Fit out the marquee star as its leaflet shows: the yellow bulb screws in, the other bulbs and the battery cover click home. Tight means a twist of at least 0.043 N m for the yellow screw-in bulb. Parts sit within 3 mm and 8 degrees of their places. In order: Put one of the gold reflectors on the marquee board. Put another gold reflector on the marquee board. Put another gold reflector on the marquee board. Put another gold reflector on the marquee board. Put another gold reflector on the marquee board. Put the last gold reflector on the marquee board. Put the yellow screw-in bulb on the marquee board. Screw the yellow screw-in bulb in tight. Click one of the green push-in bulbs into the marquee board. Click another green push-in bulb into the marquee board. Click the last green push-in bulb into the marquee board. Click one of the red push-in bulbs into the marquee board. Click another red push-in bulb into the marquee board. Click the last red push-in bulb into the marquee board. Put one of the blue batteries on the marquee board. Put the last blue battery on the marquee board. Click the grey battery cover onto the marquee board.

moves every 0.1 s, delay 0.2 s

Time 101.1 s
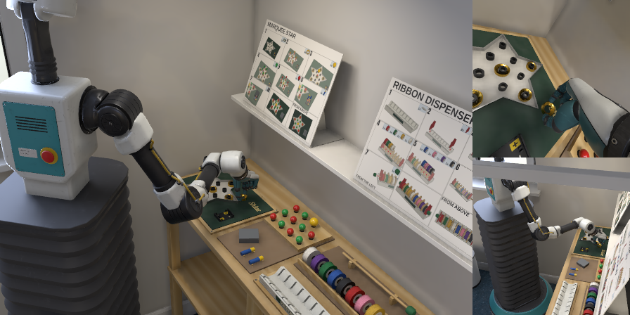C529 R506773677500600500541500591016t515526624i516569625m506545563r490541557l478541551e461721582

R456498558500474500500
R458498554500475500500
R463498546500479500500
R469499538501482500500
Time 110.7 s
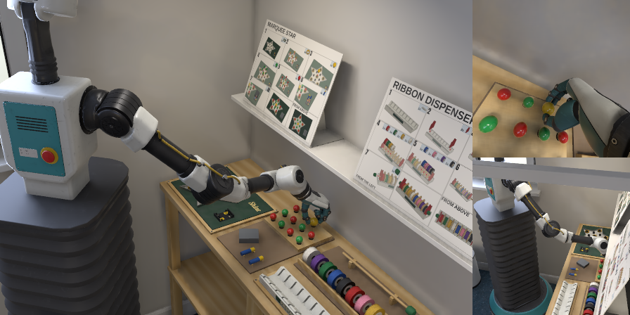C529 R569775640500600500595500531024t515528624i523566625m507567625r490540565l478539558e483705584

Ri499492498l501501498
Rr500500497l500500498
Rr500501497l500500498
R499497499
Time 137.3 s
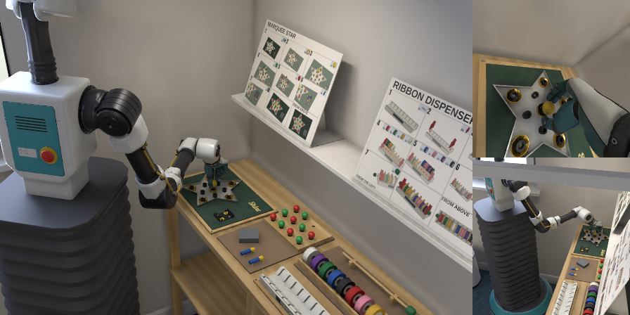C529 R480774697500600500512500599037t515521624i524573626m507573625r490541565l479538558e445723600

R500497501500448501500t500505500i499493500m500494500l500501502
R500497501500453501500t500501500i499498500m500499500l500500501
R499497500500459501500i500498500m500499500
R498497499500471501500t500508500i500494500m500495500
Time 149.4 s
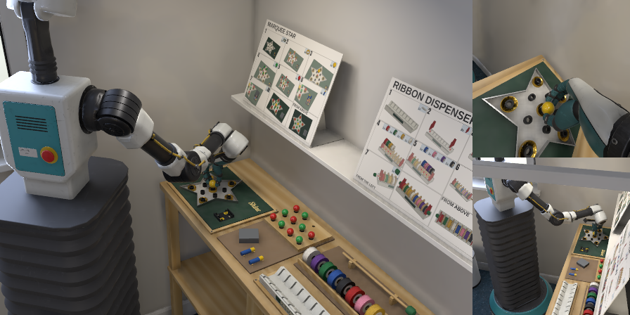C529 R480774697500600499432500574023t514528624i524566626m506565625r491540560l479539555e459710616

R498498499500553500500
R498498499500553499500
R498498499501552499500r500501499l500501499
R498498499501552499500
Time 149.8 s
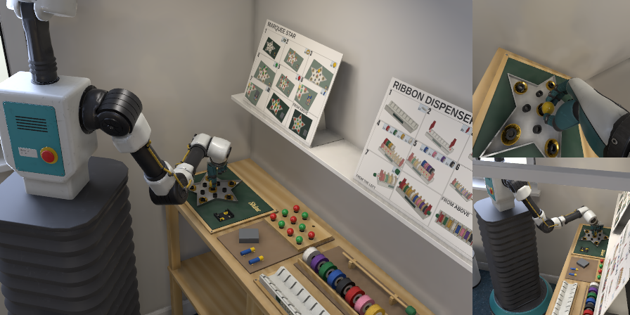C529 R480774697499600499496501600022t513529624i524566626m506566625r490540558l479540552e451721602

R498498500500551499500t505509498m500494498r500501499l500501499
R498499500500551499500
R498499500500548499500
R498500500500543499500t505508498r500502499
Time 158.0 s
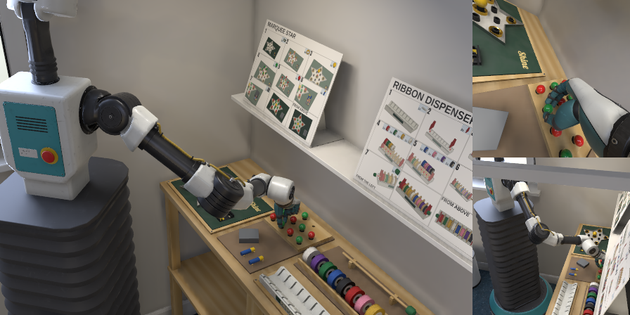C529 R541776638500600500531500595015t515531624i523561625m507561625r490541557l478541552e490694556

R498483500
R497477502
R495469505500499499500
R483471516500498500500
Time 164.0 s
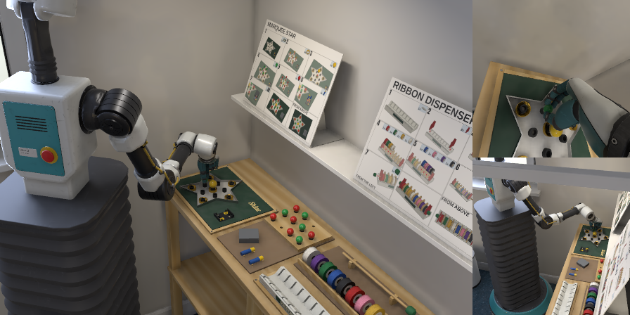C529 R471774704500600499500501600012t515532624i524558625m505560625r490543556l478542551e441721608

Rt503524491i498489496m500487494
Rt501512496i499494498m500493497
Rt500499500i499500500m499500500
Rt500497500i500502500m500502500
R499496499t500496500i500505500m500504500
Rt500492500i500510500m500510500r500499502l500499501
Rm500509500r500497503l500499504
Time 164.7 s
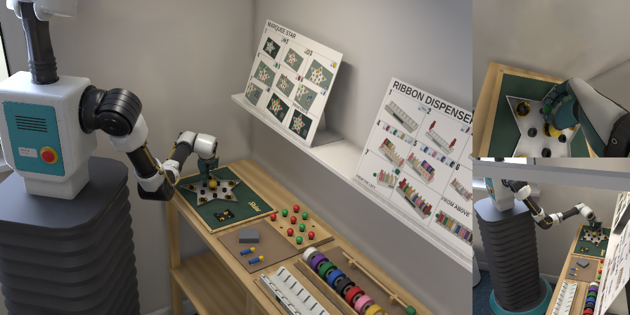C529 R471774704500600500500500600015t515530624i524559625m505561626r490543556l478542551e441721608

Rt500496500m501506500r500498506l500499503
Rr500499504l501499505
R499497499i500501500
R499495499r500500502l500500503
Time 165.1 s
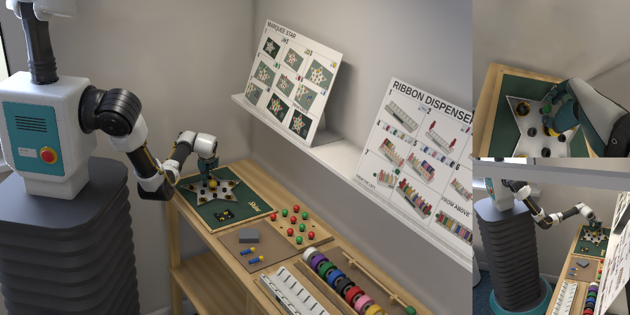C529 R472773704500600499500501600032t515523624i524569625m505570625r490540559l478540554e441721608

R499491499r500500502l500500502
R499486499r500500502
R502482497r500500502
R508479493r500500502l501500501
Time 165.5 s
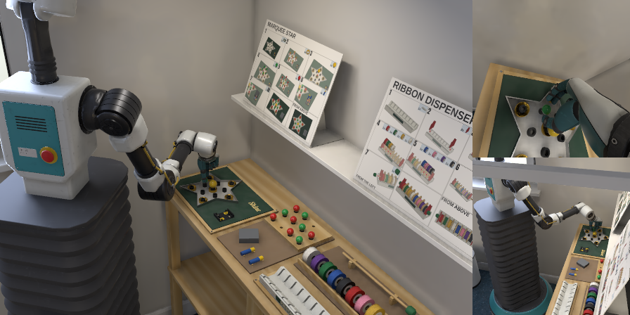C529 R472772704500600499500501600032t515523624i524570625m506571625r490540563l478540558e441721608

R521481485r500500502
R536488475500501500500
R548495467500502500500l500499501
R553499463500502500500
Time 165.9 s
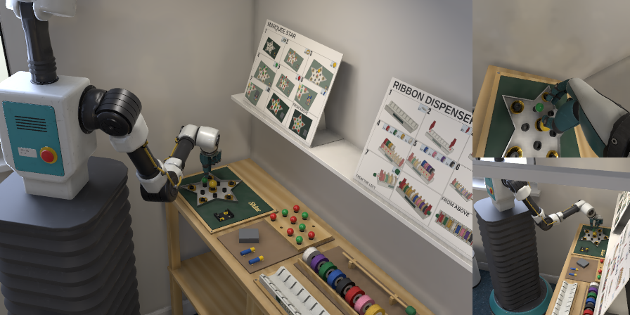C529 R475765702500600500500500600032t515523624i524570625m506571625r490540565l479540559e445722605

R555498462500502500500
R555498462500502500500
R554498462500502500500
R554498462500502500500
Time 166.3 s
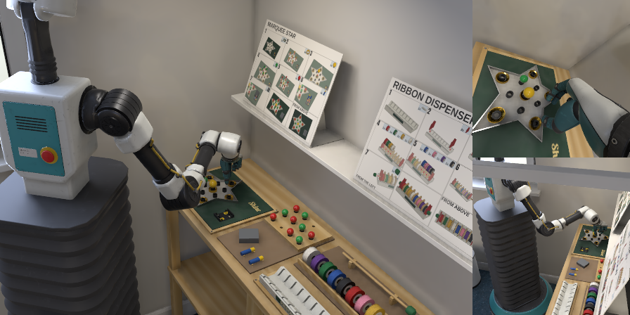C529 R496765688500600499503501600032t515523624i524570625m506571625r490540566l478539560e462719592

R555498462500503500500
R555498462
R553498463500502500500
R551498465500502500500
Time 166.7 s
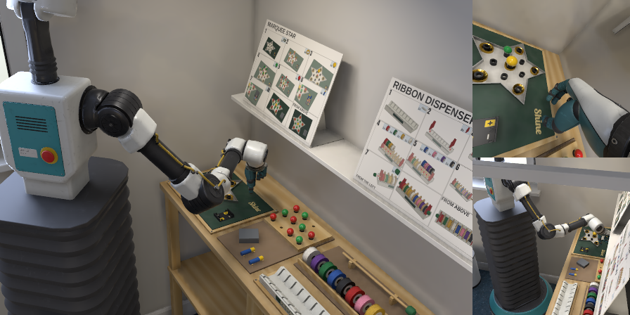C529 R518764673500600500506500600032t515523624i524570625m506571625r490540566l478539560e479710579

R544501470500502500500
R535505476500502500500
R523509484
R510512492
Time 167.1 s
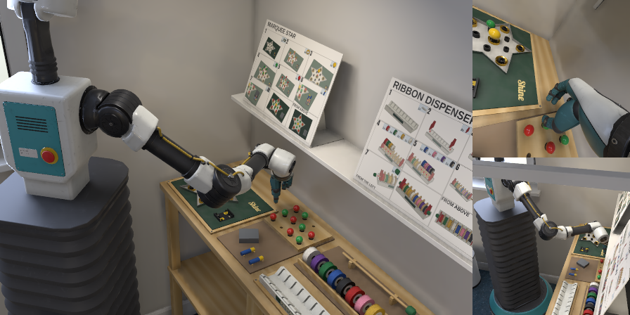C529 R539765659500600500508500600032t515523624i524570625m506571625r490540566l478539560e489699574

R501511497
R498507500
R499502500
hold
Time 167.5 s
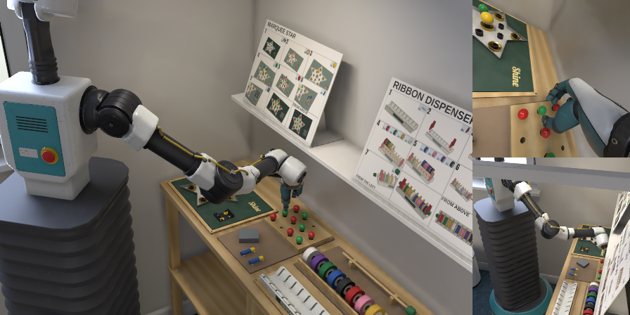C529 R545769655499600500510500600032t515523624i524570625m506571625r490540566l478539560e490699577

hold
hold
R498502500500501499500
R497506500
R497509499
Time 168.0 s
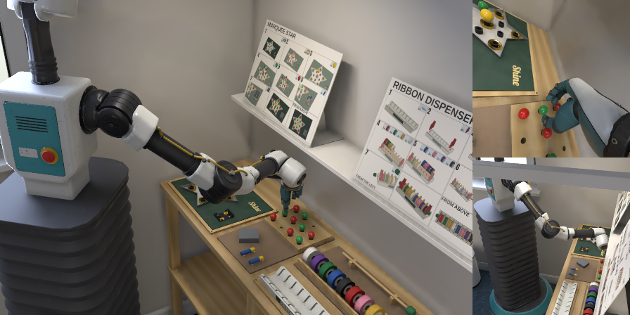C529 R545770655500600500510500600032t515523624i524570625m506571625r490540566l478539560e489699578

R498508500
R499507500
R499505500
R498502500
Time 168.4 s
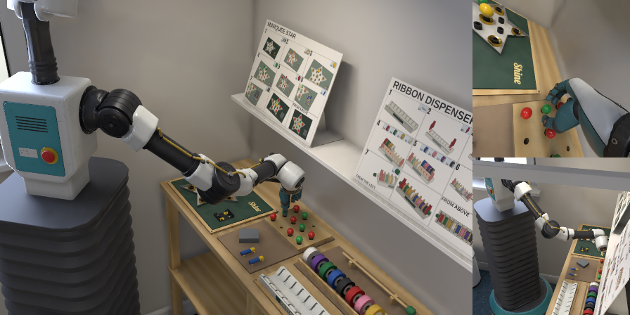C529 R545774655500600500510500599032t515523624i524570625m506571625r490540566l478539560e488701579

hold
hold
Rt500505501i500496501m500494500
Rt500511501i500490501m500488500
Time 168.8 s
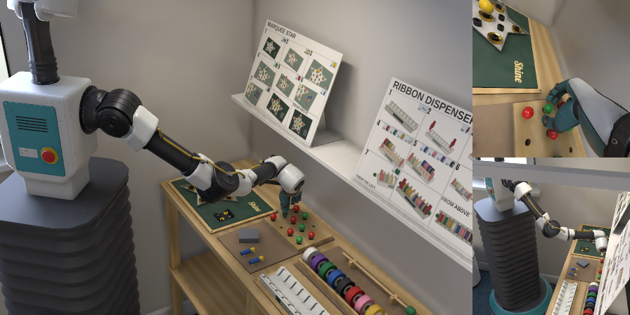C529 R545776655500600500510500599032t515523624i524570625m506571625r490540566l478539560e487701581

Rt500512500i500489500m500488500
Rt501504499i499497499m500498499
Rt501507498i499498499m500497498r500500498l501501498
R498499499t501511496i499497498m500496497r500500497l501500497
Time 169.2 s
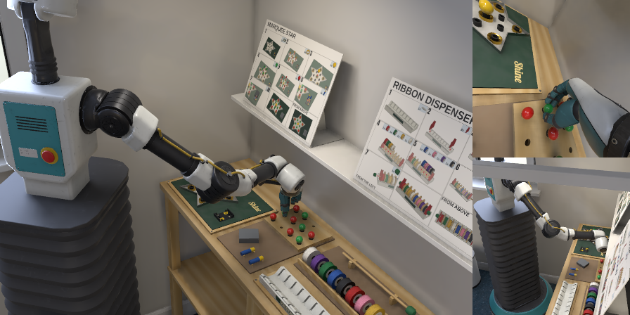C529 R545776655500600500510500599017t515530625i524562626m506562626r490540566l478539560e487701581

Rl501500497
Rt500507498i500496499r500500497l501500497
Rr500500497
Rl500500498
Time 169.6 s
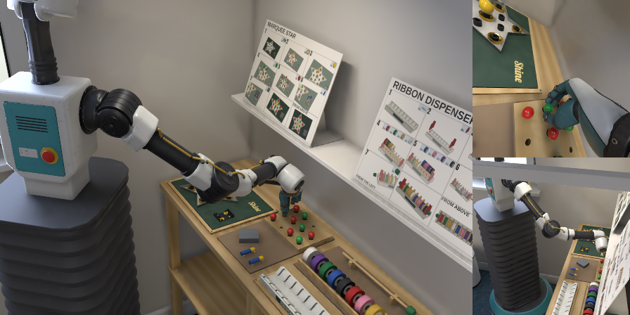C529 R545776655500600500510500599016t515531624i524562625m507563625r490540563l479539557e487701581

Rr500500497l500500498
hold
R499496499
R499494500i499497499r500501499l500501499
R499491500
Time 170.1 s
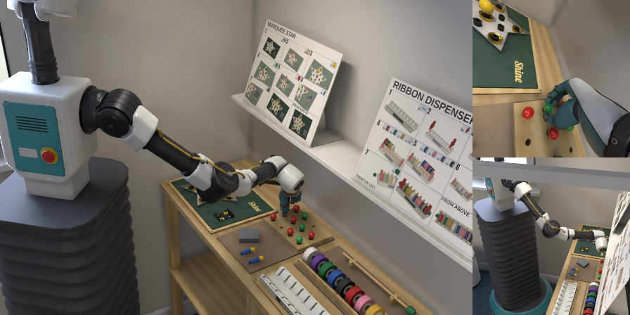C529 R545776655500600500510500599016t515531624i524562625m507562625r490540559l479539554e487701581

R499489499
R498486499r500501499l500501499
R498483500
R495480503
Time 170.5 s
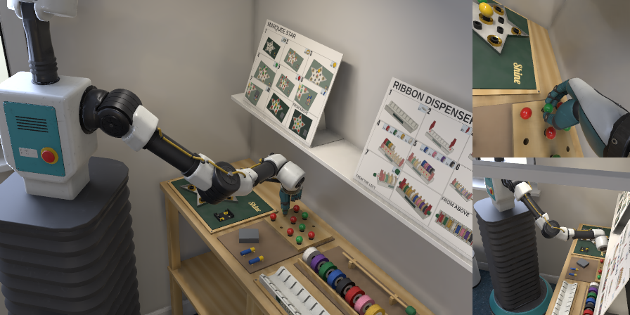C529 R545773655500600500510500599016t515531624i524562625m507562625r490541559l479540553e488701579

R489478508500499500500
R478481518500497500500
R464488530500495500500
R452496540500494501500
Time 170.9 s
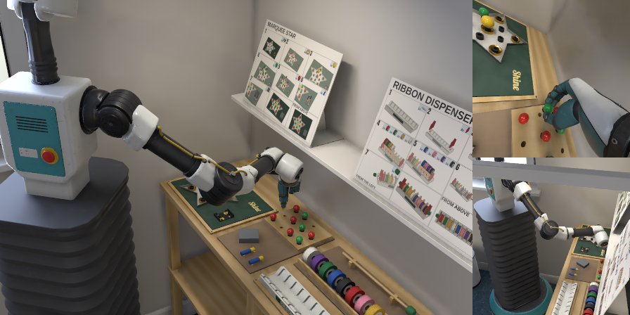C529 R543766657501600500510500600016t515531624i524562625m507562625r490541558l478541552e490699575

R447498545500493500500
R447498545500492500500
R447498545500492500500
R446499545500492500500
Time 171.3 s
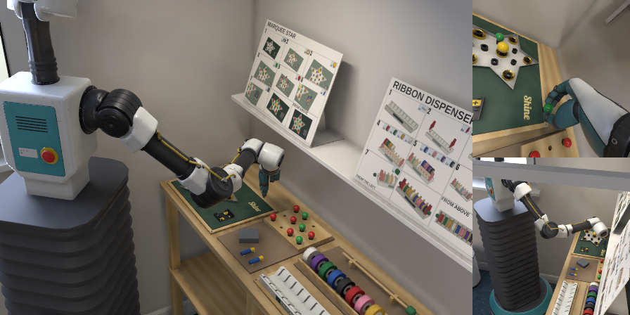C529 R524765673500600500501500600016t515531624i524562625m507562625r490541558l478541552e483706581

R446499545500492500500
R448498543500493500500
R450498541500493500500
R454499538500494500500
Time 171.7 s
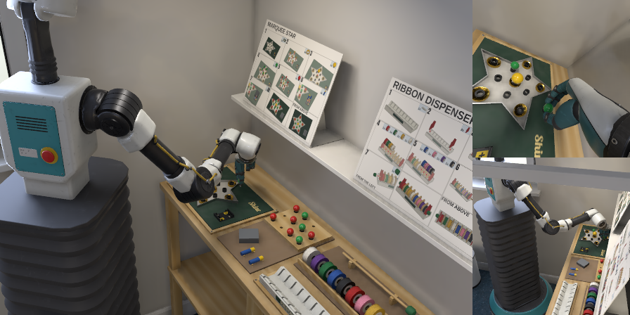C529 R504765691500600500490500599016t515531624i524562625m507562625r490541558l478541552e470714596

R461501532500494500500
R473504521500496500500
R485508511501497499500
R494509503t499507499r499501500
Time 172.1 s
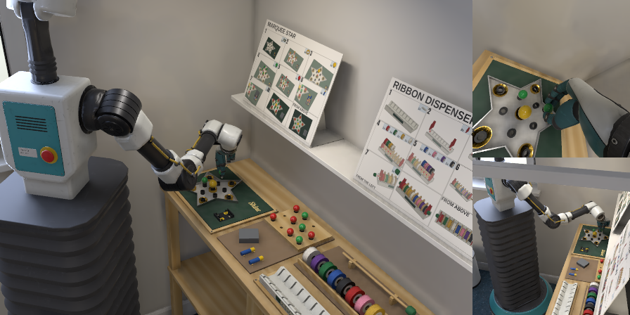C529 R487766705500600499481501598016t515531624i524562625m507562625r490541558l478541552e457715611

R498506500500499500500
R499503499
R499501500
hold
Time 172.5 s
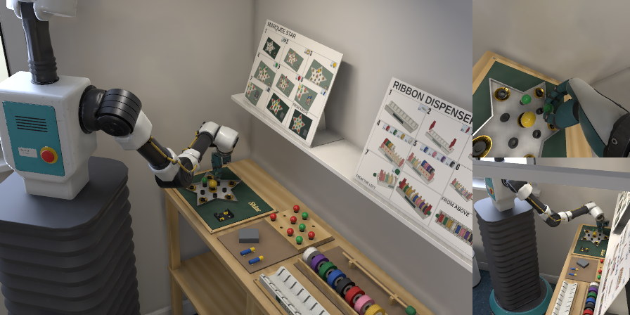C529 R485769707500600499479501598017t514531625i524562625m507562625r490542558l478541552e454714614

hold
hold
R499501499501500500500
R498503499
R498505498
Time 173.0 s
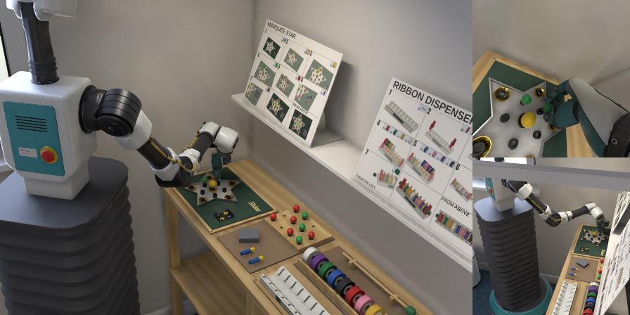C529 R484770707500600499479501598017t514531625i524562625m507562625r490542558l478541552e454714614

R498505499
R499505499
R499503500
hold
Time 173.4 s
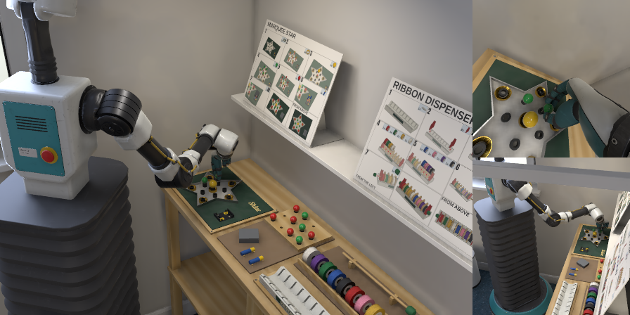C529 R484772707500600500479500598017t514531625i524562625m507562625r490542558l478541552e454714614

Rt501508498i500498500
hold
hold
R499501499t501512496i499496499m499493498
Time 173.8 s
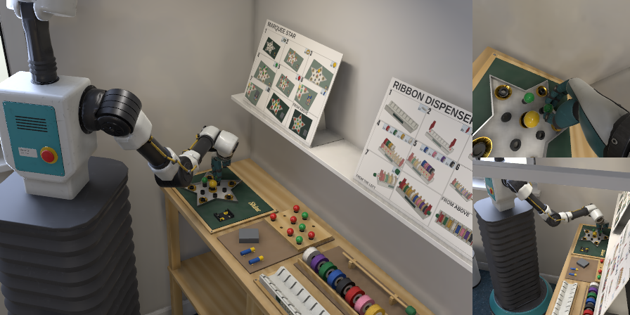C529 R484773707500600500479500598017t514531625i524562625m507562625r490542558l478541552e453714615

R499503499t502519493i498492497m499490496
R499505499t502519493r500501499l500500499
R499506500t502519493i499491497m500489495
R499508499t502522492i499491497m500489496r500501498l500501499
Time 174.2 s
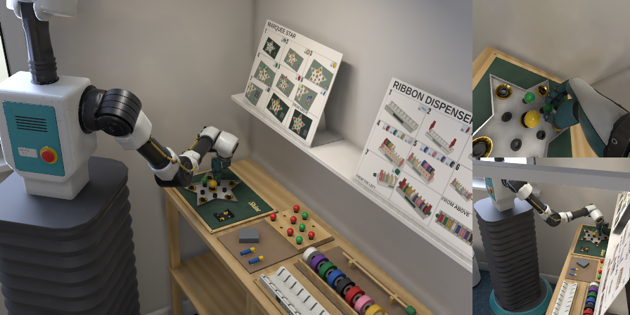C529 R484774707500600500479500598015t515532624i524562625m506562625r490542558l478541552e453714615

R499511499t502525491i498490497m499488496
Rt503528489i498489497m499487495
Ri497488496
R499506499
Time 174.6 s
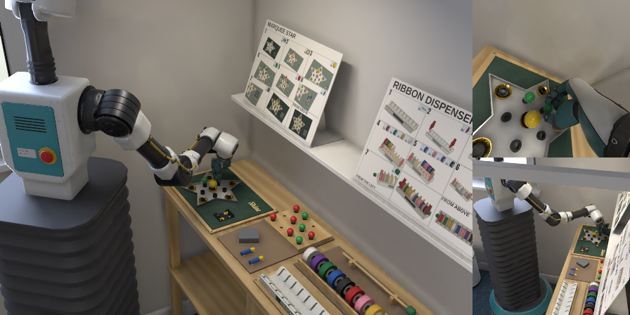C529 R484775707500600501479499598015t515531624i524560625m506561625r490543556l478542551e453713616

R499502499
R499499499
R499496499
R499496499
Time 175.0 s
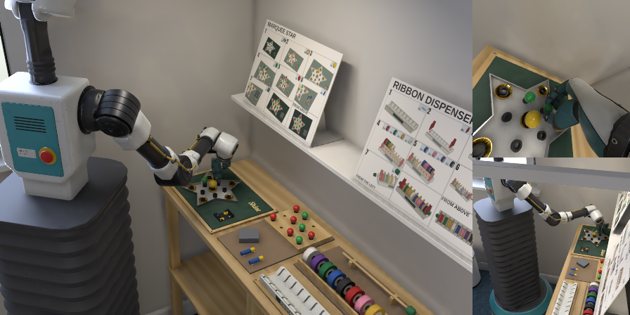C529 R484775707500600501479499598014t515531624i523560625m506560625r490543556l478542551e453713615

R499496499t503524491i499489496m500489495
Rt502520494i499491497m500491496
Rt502521493m499490496
Rt502524491i498490496m499489495
Rt501512496i499495498m500494497
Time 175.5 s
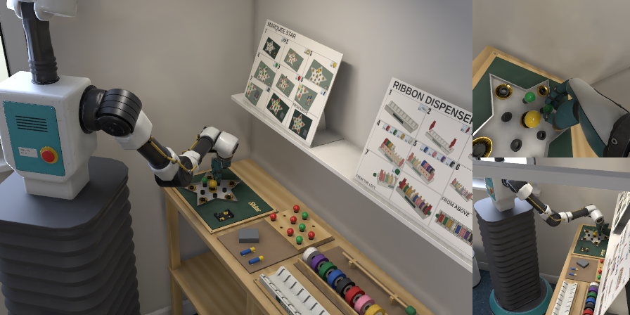C529 R484774707500600500479500598014t515532624i524560625m506561625r490543556l478542551e453714615

R499496500t500499500i501500500m501500500
Rt500497500i500502500m501502500
Rt500496500i500504500m500504500
Rt500492500i499509500m500509500r500499502l500499501
Rt500494500r500500504l501498505
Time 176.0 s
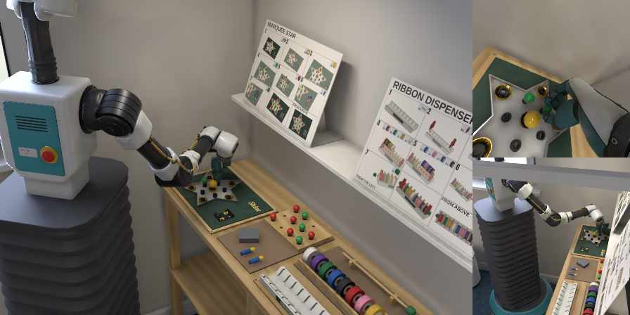C529 R484774707500600500479500598018t515529624i524561625m507562625r490543556l478542551e453714615

Rr500499504l500499503
R499498499r501497504l501498505
Rr500498504l501499504
Rr500499504
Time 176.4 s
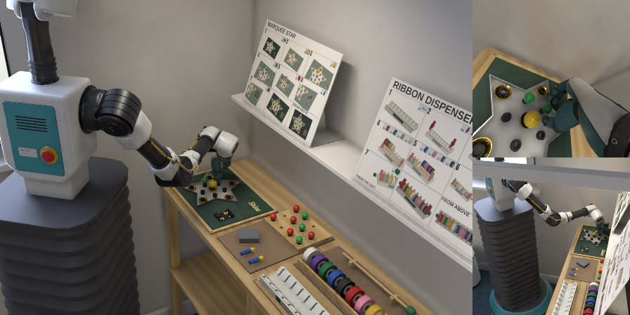C529 R484774707500600500479500598032t515523624i524570625m507571625r490542560l478540555e453714615

R499497499r500501503
R499495499r500500502l500500502
R499490499r500500502l500500501
R499486499
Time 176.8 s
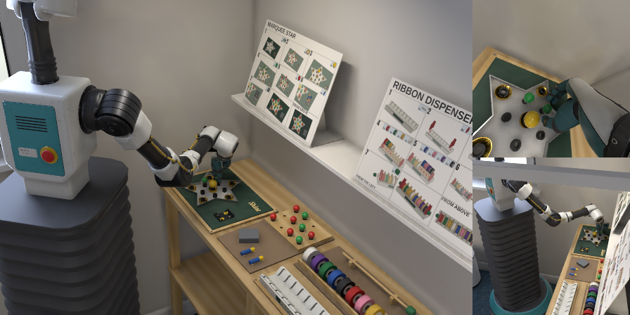C529 R484773707500600500479500598033t515523624i524570625m507571625r490541564l479539558e453714615

R502481496
R507479491
R518482480500503500500
R531489467500507500500
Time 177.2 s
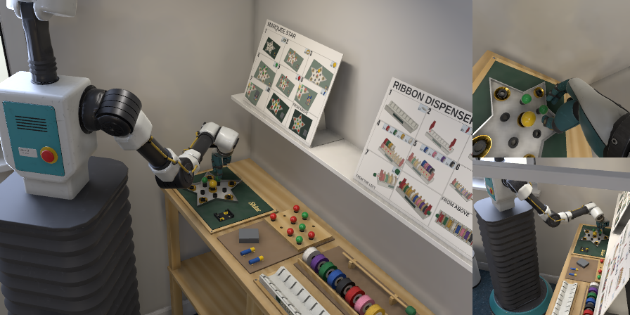C529 R485768706500600500479500598033t515523624i524570625m507571625r490541566l479539559e454714613

R542495457500510500500
R546498452500511500500
R547498451500512500500
R547498451500512500500
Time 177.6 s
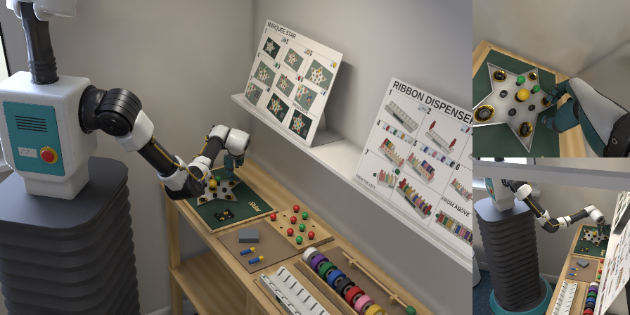C529 R498765693500600500489500599033t515523624i524570625m507571625r490541566l479539559e463716601

R546498452500512500500
R547498452500511500500
R547498451500511500500
R548498451500512500500
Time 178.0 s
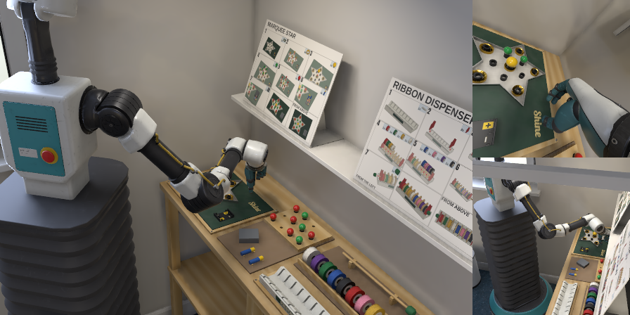C529 R517765674500600500505500600033t515523624i524570625m507571625r490541566l479539559e477711582

R546499452500512500500
R547499452500512500500
R546498453500511500500
R545498455500511500500
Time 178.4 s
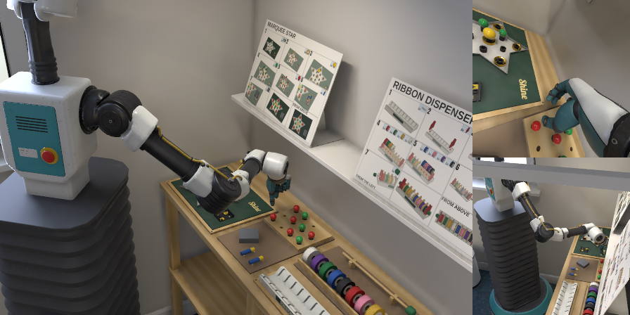C529 R537765655500600500521500598033t515523624i524570625m507571625r490541566l479539559e489700567

R539500460500510499500
R530505468499508499500
R520509478499506500500
R509512489500504500500
